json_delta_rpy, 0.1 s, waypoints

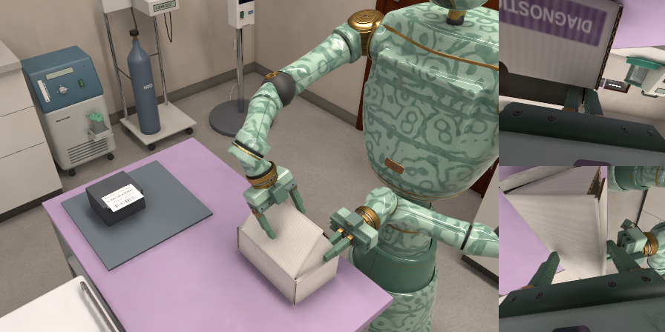R 525 -19 148, -23 37 -90, -97 0 24, 85. L 492 82 102, 99 1 -14, -1 100 0, 10. Base. Camera 1050 523 911, -48 -62 -62, -79 62 -1

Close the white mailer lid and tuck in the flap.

{"right": {"position": {"x": 1.3, "y": -1.0, "z": -0.3}, "rotation": {"roll": 0.1, "pitch": 0.3, "yaw": 0.2}}, "left": {"position": {"x": 0.2, "y": 0.1, "z": 0.4}, "rotation": {"roll": 0.3, "pitch": 0.1, "yaw": -0.1}, "grip": 0.15}}
